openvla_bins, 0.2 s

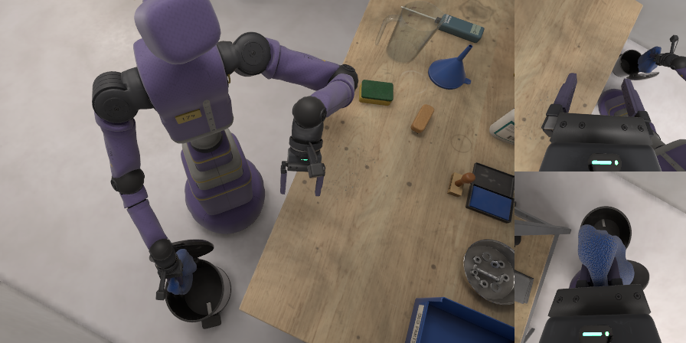R -264 360 1011, 8 76 64, -99 14 -4, 16. L 98 40 701, -4 89 45, -100 -6 3, 68. Camera 1723, -1 -36 -93

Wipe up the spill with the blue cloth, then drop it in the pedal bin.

128 133 141 128 128 128 32 128 133 141 128 128 128 253
